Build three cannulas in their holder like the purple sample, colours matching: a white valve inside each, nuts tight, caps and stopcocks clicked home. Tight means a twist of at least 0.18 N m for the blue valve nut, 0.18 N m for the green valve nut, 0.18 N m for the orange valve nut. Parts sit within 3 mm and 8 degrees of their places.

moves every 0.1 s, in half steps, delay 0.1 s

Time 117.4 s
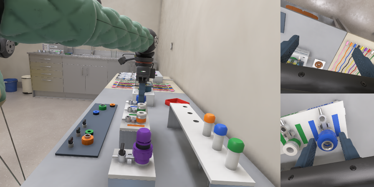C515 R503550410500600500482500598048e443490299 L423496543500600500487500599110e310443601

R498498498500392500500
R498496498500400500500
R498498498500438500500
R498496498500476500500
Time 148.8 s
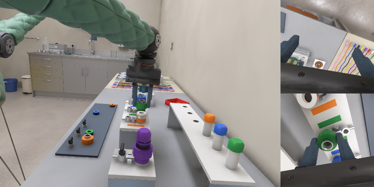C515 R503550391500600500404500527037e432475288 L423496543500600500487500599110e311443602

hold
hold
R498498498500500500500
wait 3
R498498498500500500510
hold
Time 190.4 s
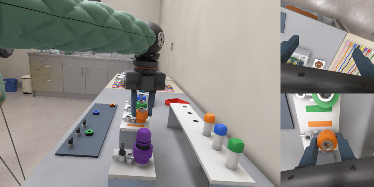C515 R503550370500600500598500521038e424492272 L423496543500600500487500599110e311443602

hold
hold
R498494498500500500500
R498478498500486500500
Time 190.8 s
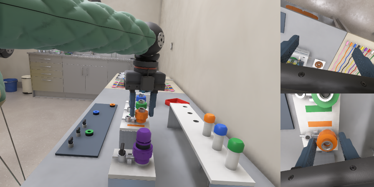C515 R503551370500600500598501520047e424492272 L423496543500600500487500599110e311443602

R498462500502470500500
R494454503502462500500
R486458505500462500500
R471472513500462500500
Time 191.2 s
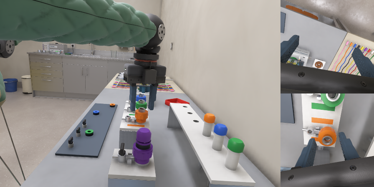C515 R503544371500600500592500540047e423490272 L423496543500600500487500599110e310443602

R454490520500462500500e502496504
R440512527500462500500
R433524532500462500500
R429534532500462500500
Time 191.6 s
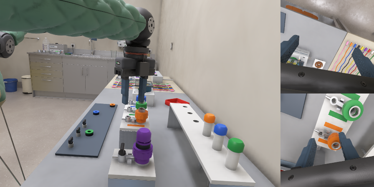C515 R493543376500600500577500563047e422491271 L423496543500600500487500599110e310443602

R429538532500462500500
R431542532500462500500
R433544532502462502500e509516507
R433546532502462502500e509514507
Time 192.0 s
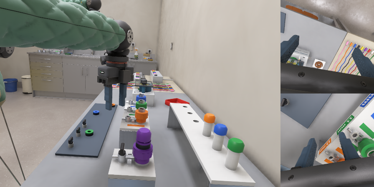C515 R479552383500600499557500582047e422494270 L423496543500600500487500599110e311443601

R433546532500462500500
R434546530500464500500
R438548529500464500500
R442548527502462500500
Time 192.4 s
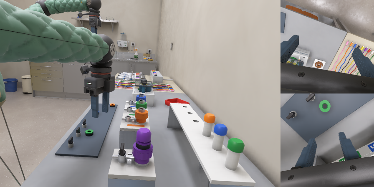C515 R467560389500600500536500593047e423496271 L423496543500600500487500599110e311443601

R450542522502460500500
R463532515500462502500
R477522510500466502500e513508515
R488510505500478500500
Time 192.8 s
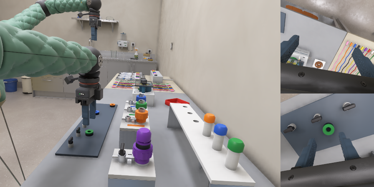C515 R457570394500600500509500600047e425501273 L423496543500600500487500599110e311443601

hold
hold
R500498496
hold
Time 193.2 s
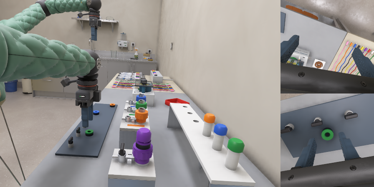C515 R456571395500600500499500600047e426501273 L423496543500600500487500599110e311443602

hold
R504520498500500500496
R508542497
R506552497502500500500
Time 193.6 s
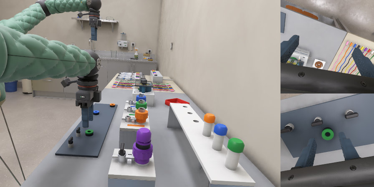C515 R457574395500600500499500600043e426503274 L423496543500600500487500599110e311443602

R500544498
R498522498
hold
R498498498
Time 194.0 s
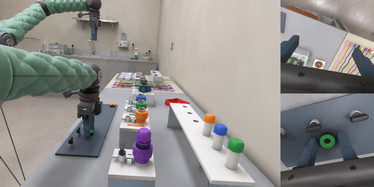C515 R457582395500600501499499600043e426506274 L423496543500600500487500599110e311443602

hold
R500498498500500500460
R500496498500500500460
R498496498500500500460
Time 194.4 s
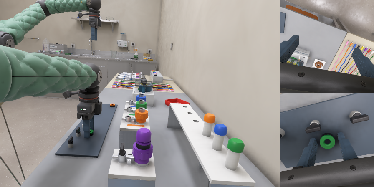C515 R457582395500600500499500600043e426506274 L423496543500600500487500599110e311443602

R498498498500502500460
hold
R498498498500500500500
R500494498
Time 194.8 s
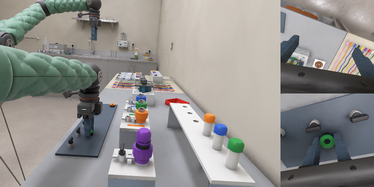C515 R457582395500600500500500600028e427506274 L423496543500600500487500599110e311443602

R506472497
R514446497e502472504
R534422495
R552410494
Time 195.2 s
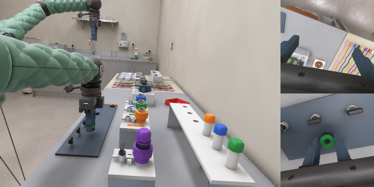C515 R461573394500600500500500600028e426501274 L423496543500600500487500599110e311443602

R568406492
R576412491
R584416491e516464527
R584420491
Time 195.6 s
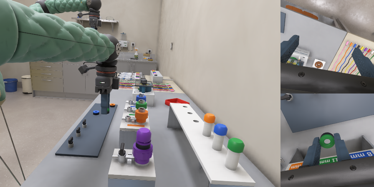C515 R476555393499600500500500600028e428494276 L423496543500600500487500599110e311443602

R589424490
R591434490
R589450490
R580468491e525490536
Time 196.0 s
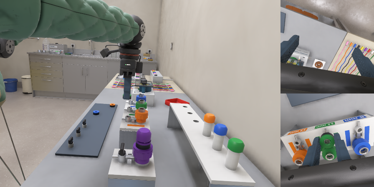C515 R495541391499600500500500600028e431489282 L423496543500600500487500599110e311443601

R556498493
R528520494
R510520495
hold
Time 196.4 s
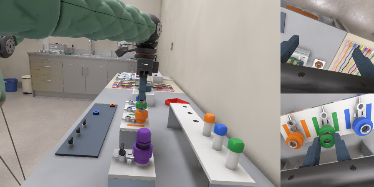C515 R504543390499600500500500600028e433490285 L423496543500600500487500599110e310443602

hold
hold
hold
hold
R498500498
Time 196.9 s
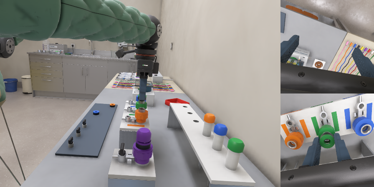C515 R504543391500600500500500600028e434490285 L423496543500600500487500599110e310443602

R498502498
R498504498
R498506498
R498508498
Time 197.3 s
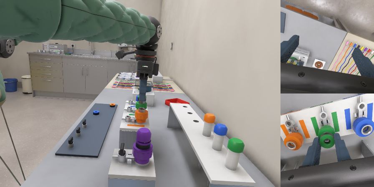C515 R503544391500600500500500600028e434490285 L423496543500600500487500599110e310443602

R498510498
R498514498
R500518498
R500512498
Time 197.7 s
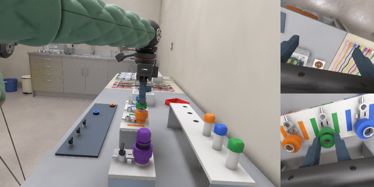C515 R504546391500600500500500600028e434491285 L423496543500600500487500599110e311443601

R498514498
R498520498
R498524498
R498530498
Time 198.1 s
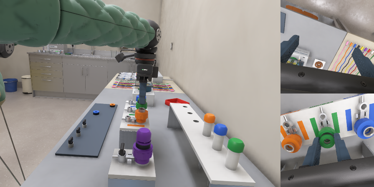C515 R504546391500600500500500600028e434492285 L423496543500600500487500599110e311443601

R498534498
hold
R500500498500500500500
hold
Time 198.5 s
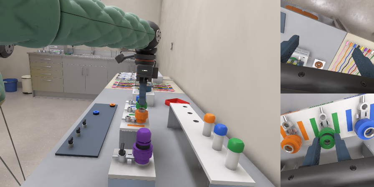C515 R504547391500600500499500600028e434492285 L423496543500600500487500599110e311443601

hold
hold
hold
hold
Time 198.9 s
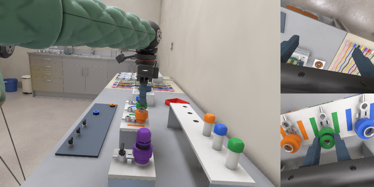C515 R504547391500600500500500600028e434492285 L423496543500600500487500599110e311443601

R498498498
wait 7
R498498498500500500510
R498498498500500500508
hold
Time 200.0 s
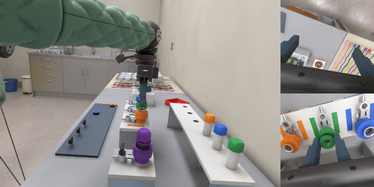C515 R504547391500600500500500600037e434492285 L423496543500600500487500599110e310443602

hold
R498496498
R498484496
R496468496
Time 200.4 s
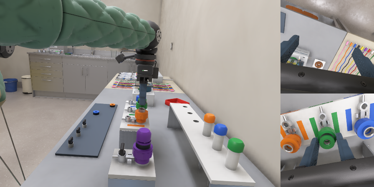C515 R504547391500600500500500600036e434492285 L423496543500600500487500599110e310443602

R496470496
R496484498
hold
R500498498
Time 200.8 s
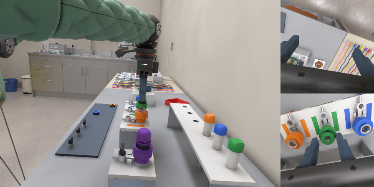C515 R503542391500600500500500600036e434490285 L423496543500600500487500599110e310443602

hold
hold
R498498498500500500507
hold
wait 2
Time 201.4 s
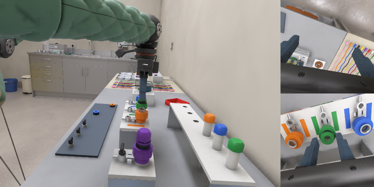C515 R504542391500600500500500600036e434490285 L423496543500600500487500599110e310443602

hold
hold
R492494501
R481486508
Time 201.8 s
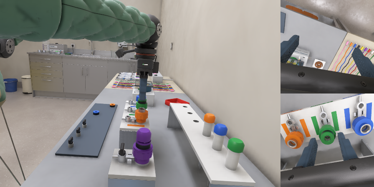C515 R503542391500600500500500600043e434490285 L423496543500600500487500599110e310443602

R462484519
R441496535
R426510549
R420522555e516504523 L498498498
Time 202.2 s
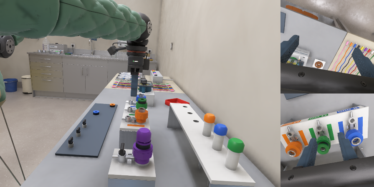C515 R493542398500600500500500600043e434490286 L423496543500600500487500599110e310443602

R417528559e518502527
R419532561
R421536563
R425538563
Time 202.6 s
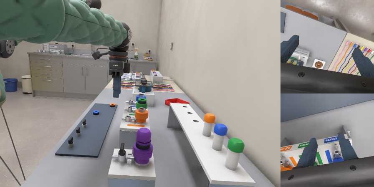C515 R476549411501600499500501600043e438490291 L423496543500600500487500599110e311443602

R427542565
R433542566e535516557
R434544570e535514559
R436546572e536518565
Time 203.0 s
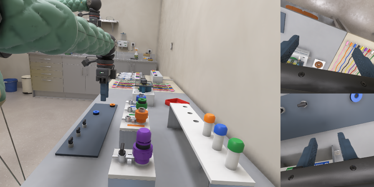C515 R462558425500600500500500600043e444493301 L423496543500600500487500599110e311443601

R442550571
R452546568
R459542562
R472532547
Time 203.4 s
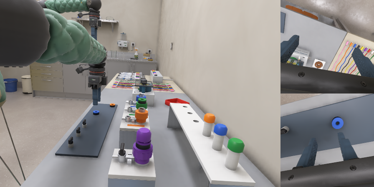C515 R453567438500600499500501600043e449496312 L423496543500600500487500599110e311443601

R483520532
R493508513
hold
hold
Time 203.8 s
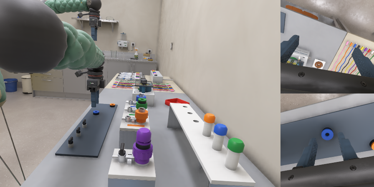C515 R450572444500600500500500600043e453500319 L423496543500600500487500599110e311443601

hold
R504520498
R508542497e505524506
R506550495
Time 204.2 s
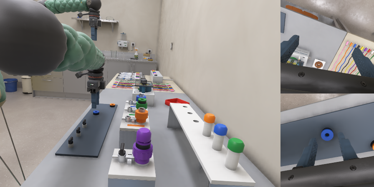C515 R451576444500600500500500600043e453502320 L423496543500600500487500599110e311443601

R502540496
R498524498
R498506498
hold
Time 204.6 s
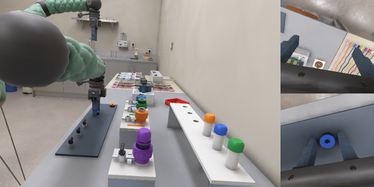C515 R451582444500600500500500600043e453505320 L423496543500600500487500599110e311443601

hold
R498496498502502500460
R500496498502502500460
R500496498500500500460
R498498498500500500461
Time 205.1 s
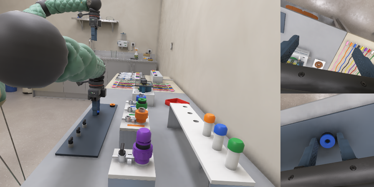C515 R451582444500600500500500600027e453505319 L423496543500600500487500599110e311443601

R498498498500500500500
hold
R504486496
R515466489
R532444477
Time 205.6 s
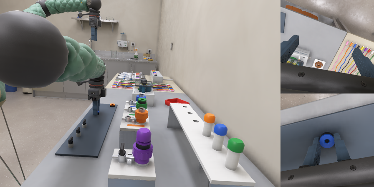C515 R452581444500600500500500600027e453504318 L423496543500600500487500599110e311443601

R551430463
R566424454e483462461
R570424452
R572426452
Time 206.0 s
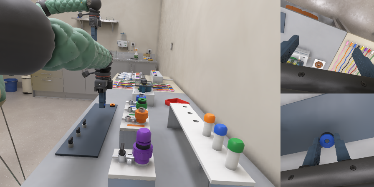C515 R463567436500600500500500600027e449496310 L423496543500600500487500599110e311443601

R574430451
R578432447
R578432447
R578436447
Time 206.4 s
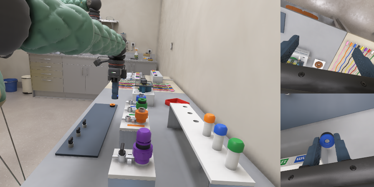C515 R480552426500600500500500600027e445491303 L423496543500600500487500599110e311443601

R580442447e493482493
R582448445e493482493
R578462447
R561484459
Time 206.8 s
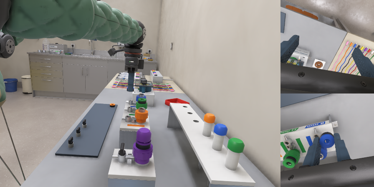C515 R494542417500600500500500600027e443488301 L423496543500600500487500599110e310443601

R536510475
R517518486
hold
R498500498
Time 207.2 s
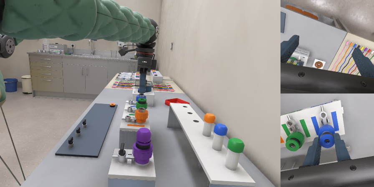C515 R504543410500600500500500600027e443489299 L423496543500600500487500599110e310443602

hold
hold
hold
R498502498
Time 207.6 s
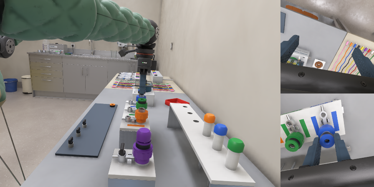C515 R504543411500600500500500600027e442489299 L423496543500600500487500599110e310443602

R498506498
R498508498
R498508496
R498510496
